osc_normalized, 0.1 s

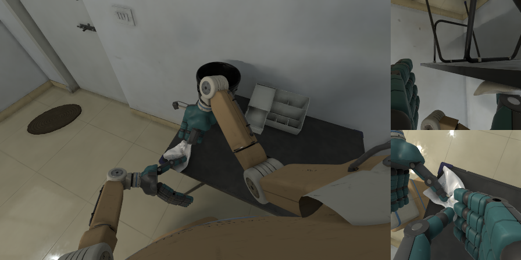R 480 -152 862, -2 33 -94, 89 -42 -17, 0, tips 0 -13 181, 43 7 184, 14 7 184, -14 7 184, -43 6 184. L 351 -68 756, -23 -93 -28, 97 -25 4, 156, tips 0 97 180, 43 -93 184, 14 -93 184, -14 -93 184, -43 -93 184. Camera 87 -26 1488, 55 -20 -81, -35 -94 0

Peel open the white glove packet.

[0.000, 0.000, 0.000, 0.000, 0.000, 0.000, 1.00, 0.000, 0.000, 0.000, 0.000, 0.000, 0.000, 0.000, 0.000, 0.000, 0.000, 0.000, 0.000, 0.000, 0.000, 0.000, 0.000, 0.000, 0.000, 0.000, 0.000, 0.000, -0.91, 0.000, -0.007, 0.009, 0.000, 0.000, 0.000, 0.000, 0.000, 0.000, 0.000, 0.000, 0.000, 0.000, 0.000, 0.000]
